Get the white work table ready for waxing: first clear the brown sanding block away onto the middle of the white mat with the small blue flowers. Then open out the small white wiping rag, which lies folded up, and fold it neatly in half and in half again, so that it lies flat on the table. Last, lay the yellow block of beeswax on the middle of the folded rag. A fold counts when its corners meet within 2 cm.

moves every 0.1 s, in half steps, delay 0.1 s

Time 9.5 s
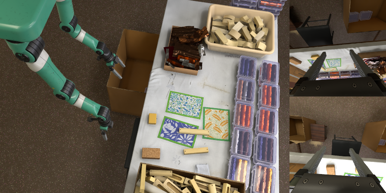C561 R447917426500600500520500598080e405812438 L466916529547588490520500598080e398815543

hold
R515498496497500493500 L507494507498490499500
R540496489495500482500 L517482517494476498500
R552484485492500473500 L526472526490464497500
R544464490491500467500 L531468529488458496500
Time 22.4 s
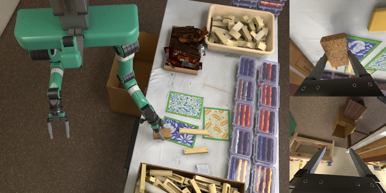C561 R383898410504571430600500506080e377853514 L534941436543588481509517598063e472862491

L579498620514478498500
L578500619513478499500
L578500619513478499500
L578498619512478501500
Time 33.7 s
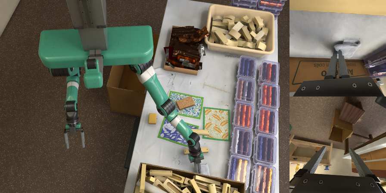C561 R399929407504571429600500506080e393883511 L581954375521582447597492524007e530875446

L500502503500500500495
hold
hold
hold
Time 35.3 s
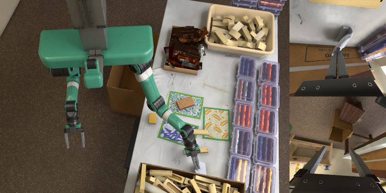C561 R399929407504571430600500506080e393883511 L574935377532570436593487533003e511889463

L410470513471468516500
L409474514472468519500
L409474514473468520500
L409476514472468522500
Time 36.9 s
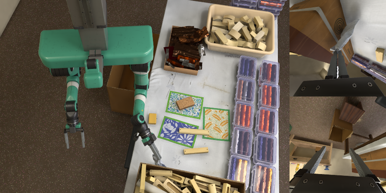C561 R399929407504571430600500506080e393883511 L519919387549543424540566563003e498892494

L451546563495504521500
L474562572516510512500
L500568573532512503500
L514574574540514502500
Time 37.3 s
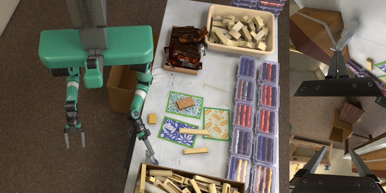C561 R399929407504571430600500506080e393883511 L512927397543548423534570562003e502889504

L516578578543514501500
L517576576544514504500
L517572573544512507500
L516570570541510512500
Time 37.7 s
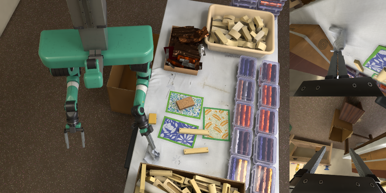C561 R399929407504571430600500506080e393883511 L515940411536567435540553575003e497886511

L513562565532508513500
L511548557520506509500
L507530542
L505514523
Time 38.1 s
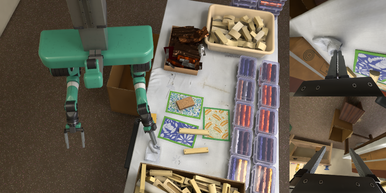C561 R399929407504571430600500506080e393883511 L518951422528579446540541582003e489885513

L501506508502500501500
hold
hold
hold
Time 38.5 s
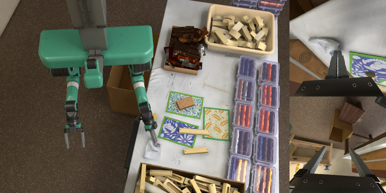C561 R399929407504571429600500506080e393883511 L518952423528580447540541582003e488885513

hold
R519500494497490500500 L502498504500500500510
R537498489494482501500 L501496508500500500515
R552498485492474501500 L502496511
R556498486490472500500 L501494513
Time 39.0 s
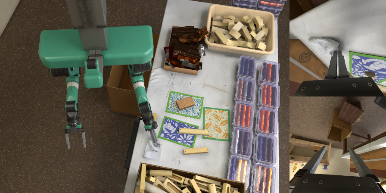C561 R403929406509569429599501513080e391884510 L518951424527580447540541582017e487884514

R558498484491472499500 L503482520
R556500486491472499500 L504466522
R555498485493472500500 L504444512498506496500
R555498485493472500500 L500434493497512490500
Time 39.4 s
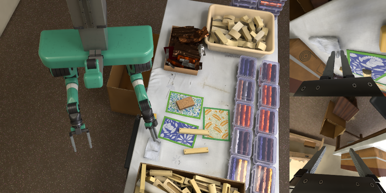C561 R413929403521565427596502529080e390885508 L518947428527580447540541582018e483882517

R558498484493474500500 L497444476497522483500
R558498484490474500500 L494466467498530479500
R556500486490472500500 L495486462497536476500
R555498485490472500500 L494494459496538475500
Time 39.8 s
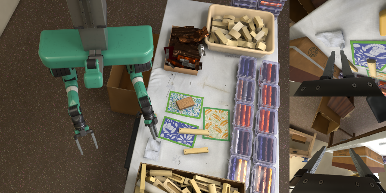C561 R423929400532562428590504544080e388887503 L518939424527576442555537575018e485882517

R555498485493472500500 L496494458494538474500
R555498485493472500500 L493494458494538474503
R555498485493472500500 L493494458497538473500
R555500485491472499500 L491494457497538473500
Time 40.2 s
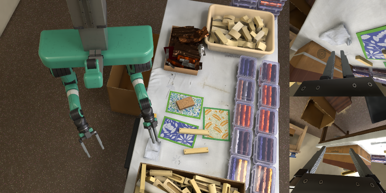C561 R433928398544558432581507558080e389889498 L517938416525570433576529558018e485884515

R556502486491472499500 L494494457497538473500
R555504485493474500493 L493494458496538475500
R559506483496476502500 L493494458496538475500
R563510481498478503482 L493494458496538475500
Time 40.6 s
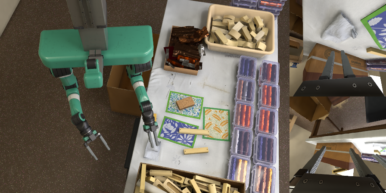C561 R442929395555555437570510570076e390891491 L516937409519566427591516538021e485886510

R568514480502480504500 L494494457494540474500
R571518479507482505487 L494494457495540472500
R572520478508484506500 L493494458495538472500
R573524476510486507486 L493494458497538473500
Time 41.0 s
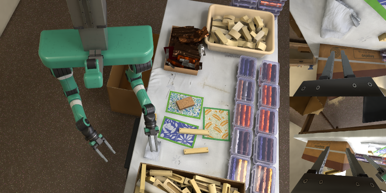C561 R455931391561557445561511579049e393893479 L515936401512561421599501515021e485888505

R573528476513486506500 L493494458497538473500
R572528478513486506486 L494494457496540475500
R573528476513488506500 L494494457496540475500
R569526478510488507500 L493496461496536475500
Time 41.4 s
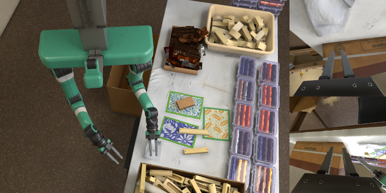C561 R468936387563563454554508584022e400892466 L514935394502558418599485492021e486890498

R549518486508492506500 L494496474498526482500
hold
hold
L499502502500500500500
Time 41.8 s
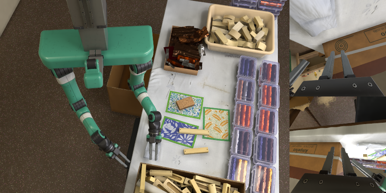C561 R476939384562567460550506587022e404891460 L513934389496557418595475479021e488891494

hold
R501500498
L500500500
hold
R500500500 B500500501
B500500509
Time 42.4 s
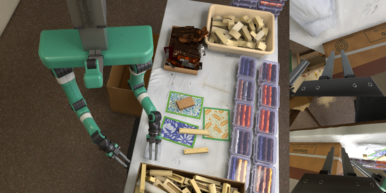C561 R476939384562567460550506587022e404891460 L513934389496557418595475479021e488891494

B500500525
B500500543
B500499558
B500499568
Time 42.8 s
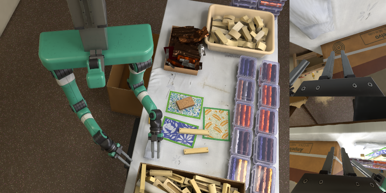C561 R483939387565567465543506590022e406891456 L520934395503557418596476486021e486891498

B500500572
B500500569
B500500560
B500500547
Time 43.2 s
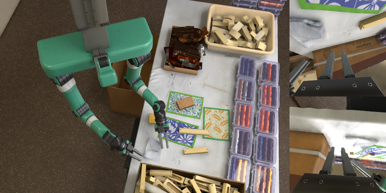C561 R500939396571567478524506597022e411891449 L534934411519557420597475505021e481891506

B500500530
hold
hold
hold
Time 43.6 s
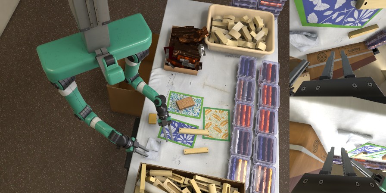C561 R505939400572567484517506598022e412891447 L539934418525557421596476512021e479891508

hold
R500500500
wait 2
R528512495510504510500 L496504485504502508500
R556526490519506518500 L491508471508504513503
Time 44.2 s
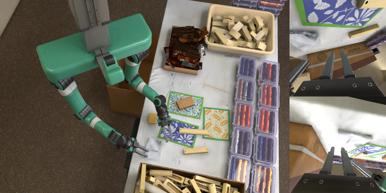C561 R505940400572568484518505598022e413891447 L538935417524557422596476512021e480891507

R572538488526508526500 L488508458510504517500
R562546488526508528500 L488508455508504516500
R535550495525506530500 L484510457504506515500
R516550499521502529500 L484512457499506512500
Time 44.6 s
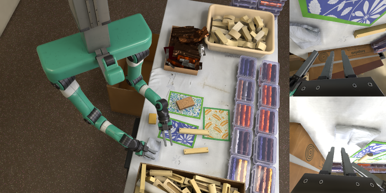C561 R517947398559580492523493597022e432882436 L536936410516563424599485508024e486893502

R504542501515500520500 L485510455497506510500
R497534500 L486510458499506509500
R496522499 L489506470
R496512495500500503496
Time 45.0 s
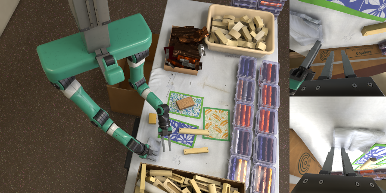C561 R517954398552586498523488597022e439875430 L534938402510563423599491505024e490893498

R497506493500500503493
R496504492500500503490
R495504494500500500495
R495502494500500500494
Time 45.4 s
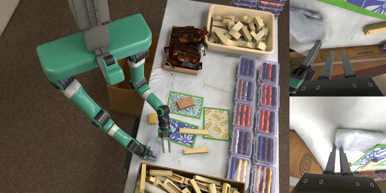C561 R517954397551586498523488596010e441874429 L533938402509563423599491505024e491893497

R496502492500500500497
R496502495500500500506
hold
hold
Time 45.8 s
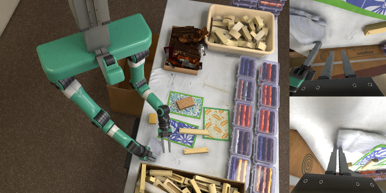C561 R517954396551586498523488597007e440874428 L533938402509563423599491505024e491893497

R498502499500500500497
hold
hold
hold
hold
